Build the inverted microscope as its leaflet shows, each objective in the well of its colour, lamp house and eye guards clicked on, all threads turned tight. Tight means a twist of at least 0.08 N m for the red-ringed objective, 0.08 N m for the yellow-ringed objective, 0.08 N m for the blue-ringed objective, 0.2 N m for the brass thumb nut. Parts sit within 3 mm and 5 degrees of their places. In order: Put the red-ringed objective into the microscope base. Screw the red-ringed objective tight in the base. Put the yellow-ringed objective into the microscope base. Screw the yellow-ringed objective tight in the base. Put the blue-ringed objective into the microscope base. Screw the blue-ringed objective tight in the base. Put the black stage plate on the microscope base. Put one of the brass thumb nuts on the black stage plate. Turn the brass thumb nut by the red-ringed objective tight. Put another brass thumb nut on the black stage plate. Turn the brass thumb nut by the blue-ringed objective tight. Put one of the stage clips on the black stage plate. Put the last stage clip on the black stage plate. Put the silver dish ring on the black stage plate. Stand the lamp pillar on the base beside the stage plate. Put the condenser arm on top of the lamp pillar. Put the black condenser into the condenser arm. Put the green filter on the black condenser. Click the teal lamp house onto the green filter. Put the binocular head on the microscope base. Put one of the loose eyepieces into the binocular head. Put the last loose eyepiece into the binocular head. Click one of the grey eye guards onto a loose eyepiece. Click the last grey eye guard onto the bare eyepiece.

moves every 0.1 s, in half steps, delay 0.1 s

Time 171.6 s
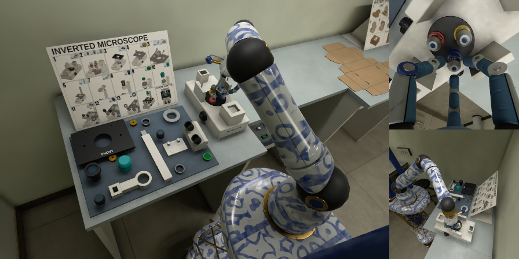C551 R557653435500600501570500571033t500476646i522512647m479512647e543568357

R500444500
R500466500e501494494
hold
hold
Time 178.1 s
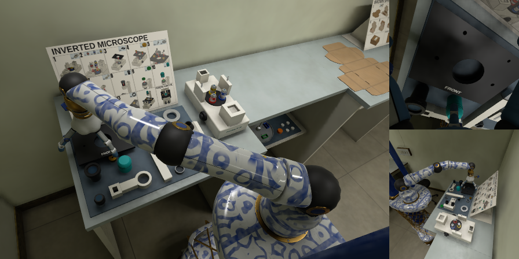C551 R439676373499600500589500546142t500402636i586550635m414550635e507606328

R500518500t500502501i497498502m504498502
R501510498t500497498i503502498m499501499
R500504500
hold
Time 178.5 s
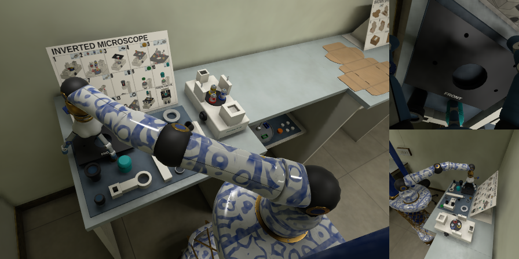C551 R439679373500600500589500546142t500406638i580546639m420547639e507607328

hold
R500500500t500502502i497498503m502498502
Rt500508506i492495507m507496506
Rt500512508i488493508m510494508
Rt500512508i488493508m510494508
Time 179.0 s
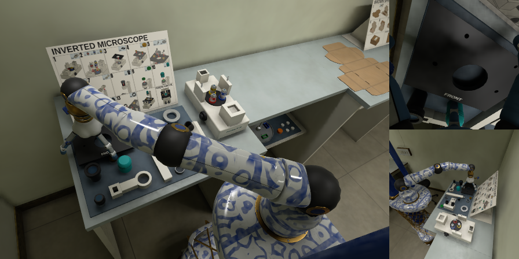C551 R439679373500600500589500546142t500406640i581547640m419547640e507607328

Rt500510506i488493505m511493506
Rt500508503i501500500m501499500
Rt500508501
Rt500506500
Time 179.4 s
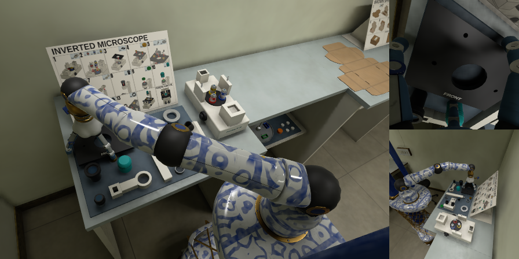C551 R439679373500600500589500546142t500419647i576542644m423543643e507607328

Rt500505500i500501500m501501500
Rt500504500m500501500
Rt500506500
Rt500502501i493497503m504498502
Rt500509503i478488507m519490507
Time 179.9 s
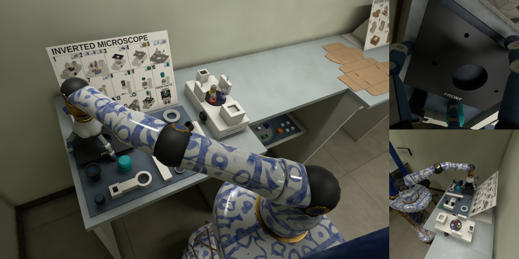C551 R439679373500600500589500546142t500428647i577544643m423544643e507607328

Rt500523504i461478509m537479509
Rt500534502i449472505m549473506
hold
R500500500t500533501i451476504m548477505
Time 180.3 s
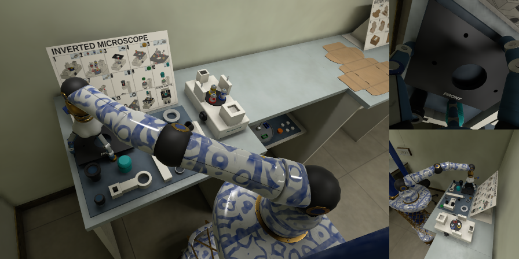C551 R439679373499600500589501546139t500432649i572536646m426538644e507607328

R502496501i450479504m549480505
R502488501i450480504
R502464501i449480504
R503434499t500527500m551480505
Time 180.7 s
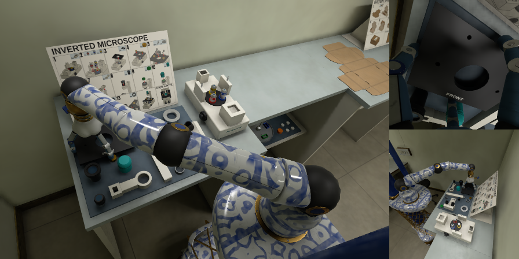C551 R439676373499600500589501546135t500437650i572536646m426538644e507605328

R503400499t500525500i448480504
R504374500i447481503m552481504
R524370509
R551384518e517432479
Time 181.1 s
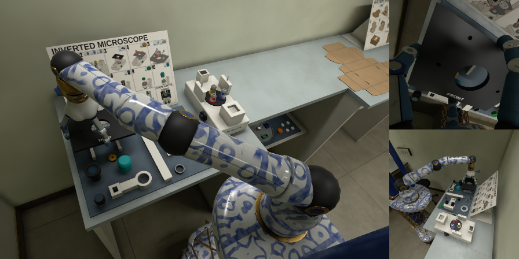C551 R441652374499600500589501546135t500436650i572536646m426538645e510593329

R582420528t500524500i447482503m551482505e518426453
R606456538
R621480543i447483503m552482504
R627494546
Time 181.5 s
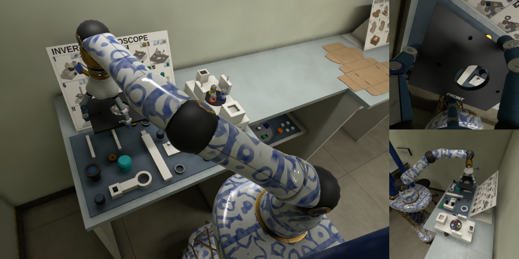C551 R463641382498600500589502546135t500437650i572537646m426538644e515576319

R625498545e525456481
R624498547t500522500i446483503m552483505
R622498552
R619498562
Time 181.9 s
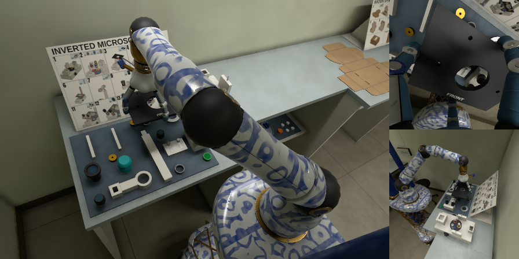C551 R490641392498600500589502546136t500437650i572537646m426538644e522566318

R611498574t500521500i446484503m553484504e515488543
R603496581e511498556
R596496591e514504571
R592496595t500520500m554485504e516510581
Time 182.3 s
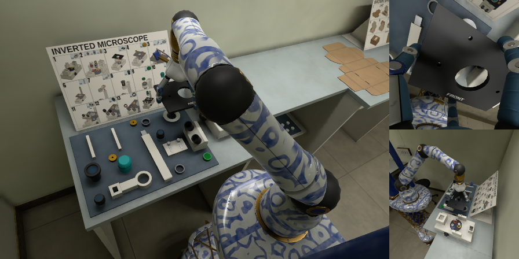C551 R513641410499600499589502546136t500437650i572537646m426538644e526565330

R588496598
R585498594
R580502587t500518500i445485503m555485504
R570508576
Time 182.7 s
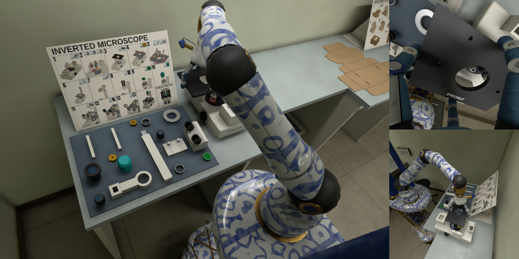C551 R532642430499600499589501546136t500437650i572537646m426539644e532568350

R545518549
R521526521t500517501e499522521
R505518504i444486503m555485504
R500504500t500516501
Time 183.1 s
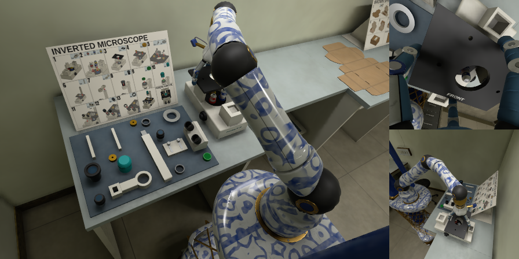C551 R539647437499600499589501546136t500437650i572537646m426539644e534573357

hold
Rm556486504
Rt500515501i443487503
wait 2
R500496500501500498500t500514500i443487502
Rm557487503
hold
R501496498t500513500i442488502
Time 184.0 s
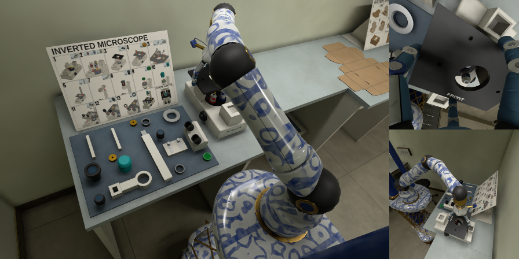C551 R539647437499600500589501546136t500437650i572538646m426539644e534573357

R501502498
R501510498t500512501m558487503
R501514498
R500516500
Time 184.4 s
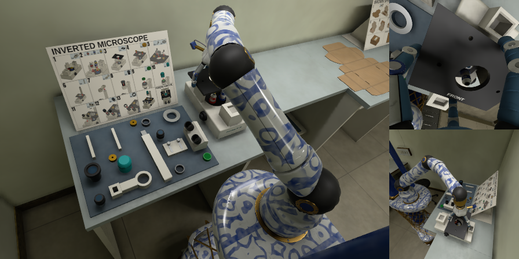C551 R539650437499600500589501546136t500437650i572538646m426539644e533573357

R500516500t500511501i441489502
R500516500m558488503
R501510498m559488503
R501504498t499510501
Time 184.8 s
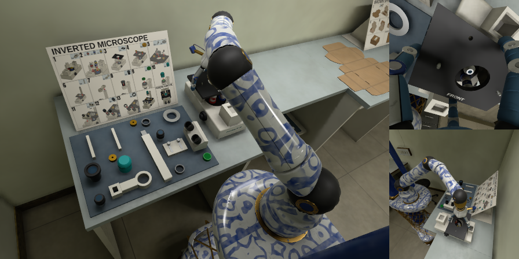C551 R539654437499600500589501546136t500437650i572538646m426539644e533575358

hold
Rm559489503
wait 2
R500500500500500500500t500505500i469493506m531493507
Rt500499500i500500501m500499500
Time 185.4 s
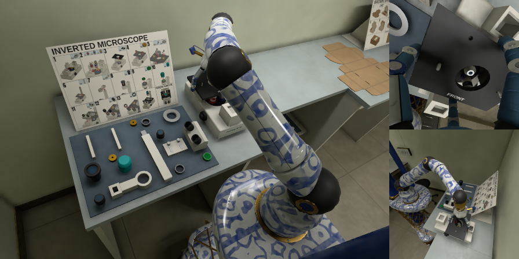C551 R538654437499600500589501546136t500437650i572538646m426539644e533575358

Ri501501500m499500500
Rt500498500i501501500m499501500
Rt500498501i500501500m500501501
Rt500497501i501501500m499501501
Rt500486496i505505496m497504497
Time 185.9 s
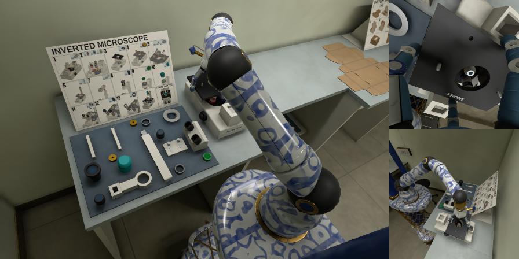C551 R538654437500600500589500546142t500433651i576540645m422541644e533575358

Rt500479492i508509492m494507494
Rt500480491i506507494m496506495
Rt500487494i502503498m499503499
Rt500493497i499500501
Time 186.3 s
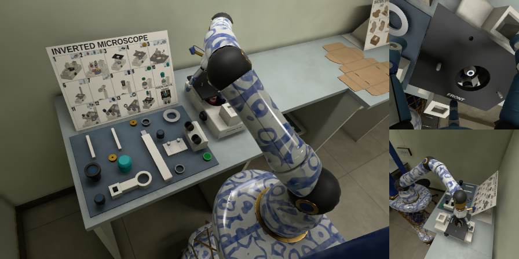C551 R538654437500600500589500546142t500412642i582547639m418547639e533575358

Ri498499502
Rm502499501
hold
Ri499500500
hold
R501490498
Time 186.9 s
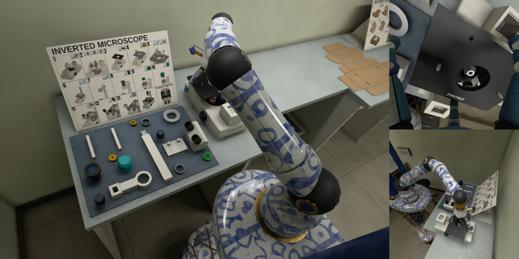C551 R538654437500600500589500546142t500408641i580546641m421546641e533575358

R501476498
R502466501
R502460501
R500466500
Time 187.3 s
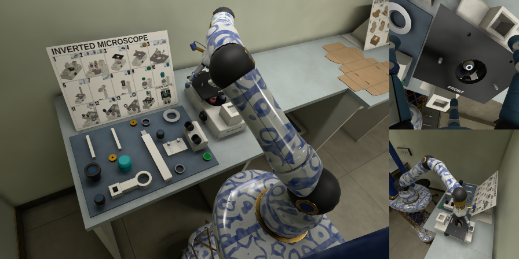C551 R539649437500600500589500546142t500408641i579546641m421546641e533573357

hold
Rt500500499
hold
R500498500
Rt500500501
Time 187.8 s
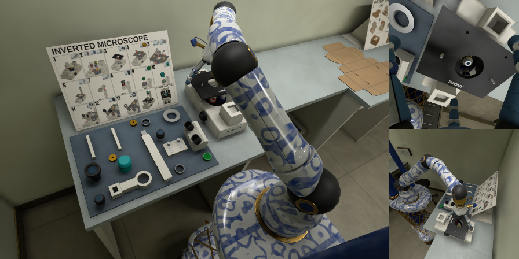C551 R539646437500600500589500546142t500408640i580546641m421546641e534571357

Rt500503502i498499502m502499501
Rt500506504i495497504m505497504
Rt500509505i492495505m507496505
Ri493496505m507496505
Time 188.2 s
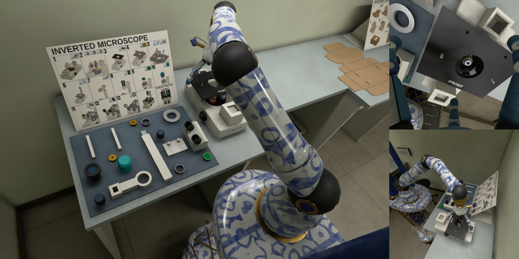C551 R539645437500600500589500546142t500412643i577545643m423544643e535571357

Ri495497503
Rt500502501
hold
hold
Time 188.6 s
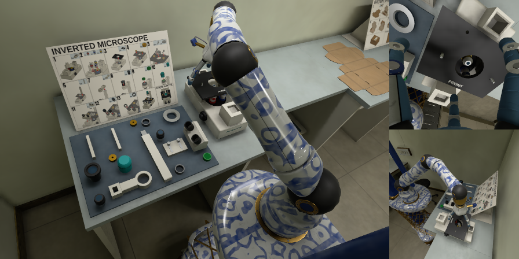C551 R539645437500600500589500546142t500418647i571541646m429541647e535571357

R500472500502492501500t500506500i495497500m505497500
R496442498502484501500t500511500i490494500m510494500e510480494
R472428484500476500500t500511500i490494500m510495500e504478482
R442430472498466499500t500510500i490494500m509495500e498480472
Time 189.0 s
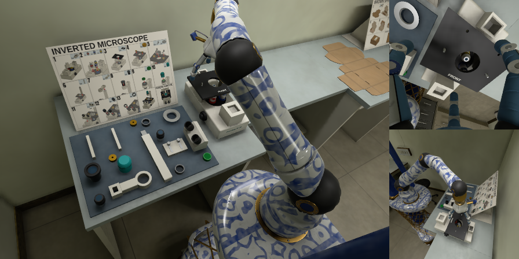C551 R536635436499600500583500556128t500428647i562536647m438536647e536568354

R415454459500460500500t500507500i490494500m509495500
R402482450500456500500t500506500i490494500m509495500
R395494447500452500500t500505500i490494500m509495500
R392498448500450500500t500506500i490494500m509495500
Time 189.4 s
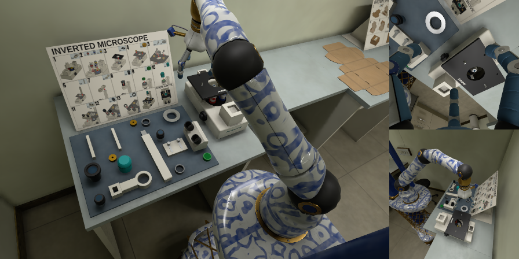C551 R515629426500600501559500580106t500436647i551529647m448530647e532565346

R393500446500448500500t500507500i490494500m509495500e475512474
R395502447500448500500t500508500i490494500m509495500e474516481
R394502449500446500500t500508500i490494500m509494500e477518487
R394504449499446502500t500508500i490494500m510494500e477524493
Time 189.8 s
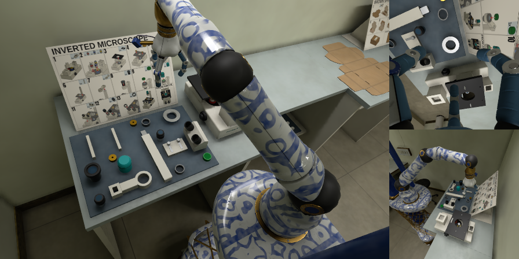C551 R491629414501600501522499597084t500445647i540523647m458525647e527568341

R398518449497448501500t500508500i489494500m510494500
R405538452499448502500t500508500i489494500m511494500
R430570466499448502500t500511500i489494500m511494500
R459598480499452502500t500512500i495497500m510494500
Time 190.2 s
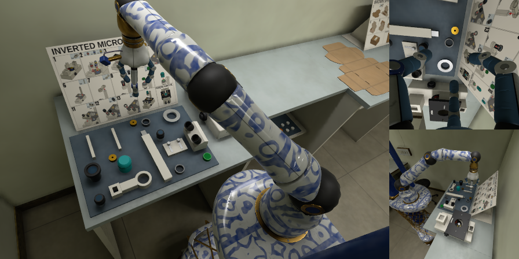C551 R471638404501600500482500598059t500455647i528516647m470518647e521577340

R482612491499456502500t500512500i496498500m506497500
R497614496500460500500t500513500m504498500e479534492
R500604500500466500500t500505499i493496498m507496498e483536494
R500590500502474501500t500516494i479488489m522487489e486530502
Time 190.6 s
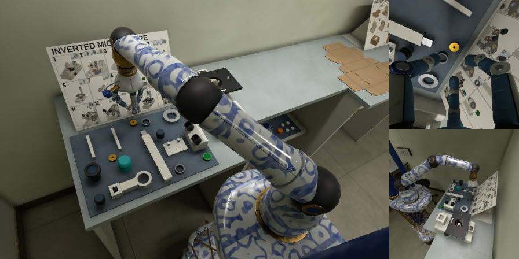C551 R468660403501600500455501589042t500469647i524514647m476514647e517582340

R504568502502484501500t500503500i500500499m500500499e490524502
R502548501t500511497i491495496m509494495
R500524500499498502500t500496503i511507505m488507505
hold
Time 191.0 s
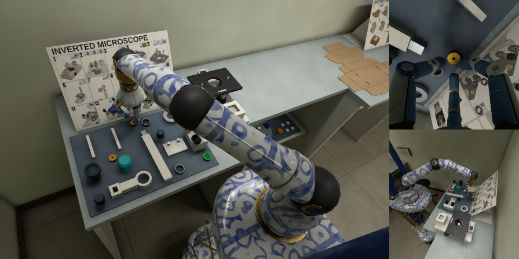C551 R468674403501600500446500584021t500478644i515508643m486508643e515589340

hold
hold
R500508500
R501516498
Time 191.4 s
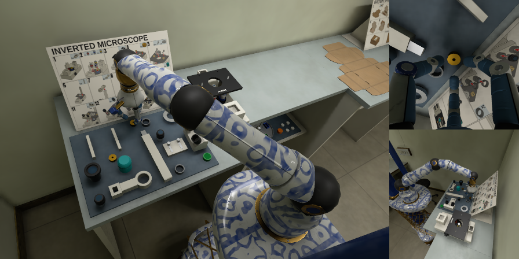C551 R468675403500600500446500584037t500473647i523514646m477514647e515589341

R499520497
R499518497502500501500
R500514500
R500512500
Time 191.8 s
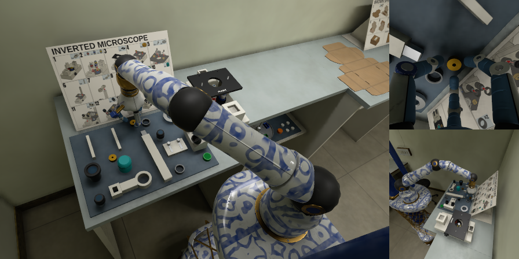C551 R468679403500600500446500584038t500473647i523514646m477514647e514591340

R500512500
R502510501
R502506501
hold
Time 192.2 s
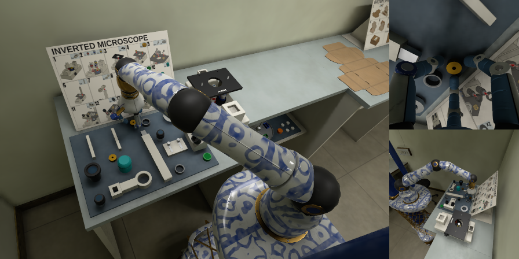C551 R468681403500600501446500584038t500473647i523514646m477514647e514592341

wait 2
Rt500506500i496497500m505497500
Rt500512500i491495500m510494500
Rt500512500i491494500m510494500
Rt500502499i498499499m503498499
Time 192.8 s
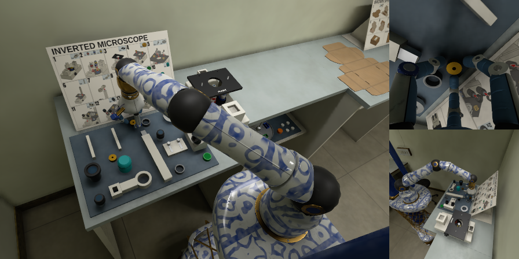C551 R468681403500600501446500584025t500480647i518511646m482511647e514592341

Rt500505497i493496496m507496496
Rt500511494i486492492m514492491
Rt500515493i483490490m518490489
Rm517490490
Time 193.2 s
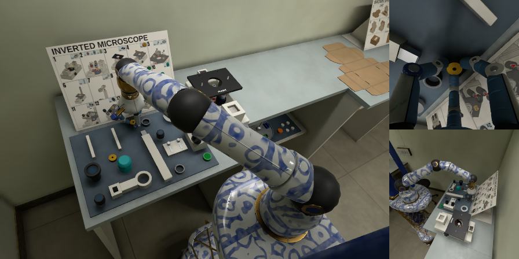C551 R468681403500600501446500584021t500482646i516510645m484509646e514592341

Rt500513493
R500498500
R500496500m516491491
R500492500
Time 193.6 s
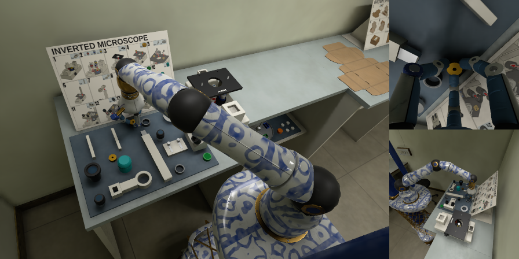C551 R468681403500600501446500584019t500483646i516509645m485509645e514592341

R504480502
R507460503500498500500
R528444511500480500500
R556440527500450500500
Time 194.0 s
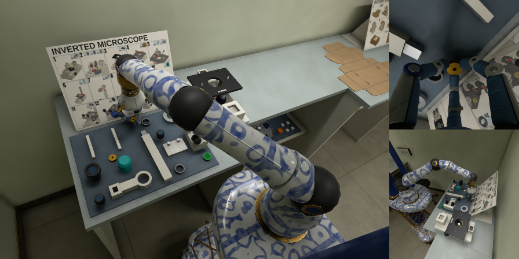C551 R470675404500600501443499582019t500483645i516509645m485509645e516586340

R574444536500432500500e531444513
R576454536499426497500
R568462533499422497500
R567464532500422500500
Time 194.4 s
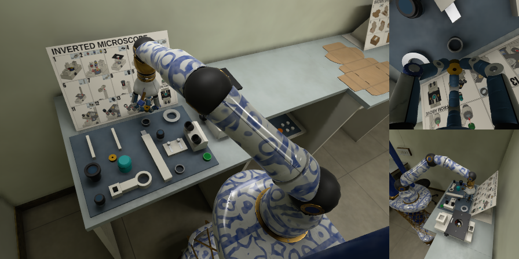C551 R485664411500600500410500543019t500483645i516509645m485509645e524574344

R565466531500424500500
R561466530501424498500
R559466529501422498500e536470517
R561468530501422498500e536474517
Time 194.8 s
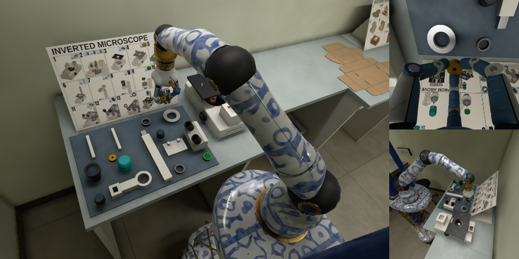C551 R499656418500600501401500485019t500483645i516509645m485509645e534565348

R561468530500424500500e541474522
R563466530498424499500
R565464531501422498500
R568464535501422498500
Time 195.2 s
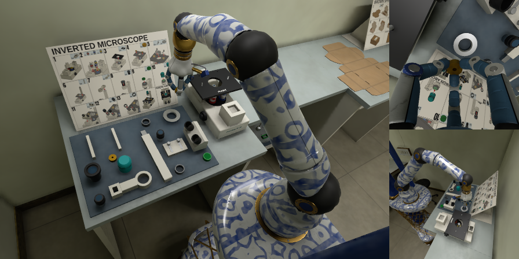C551 R513649424500600500426500432019t500483645i516509645m485509645e544559353

R572464535500426500500
R574466536500434500500
R561480530500450500500
R538506518500470500500
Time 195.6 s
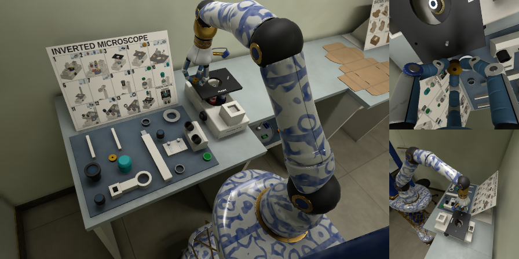C551 R529641432500600500471500404019t500483645i516509645m485509645e554556358

R518516509501488498500
R505508503e493504501
R500500500500500500500e492502498
R500500500
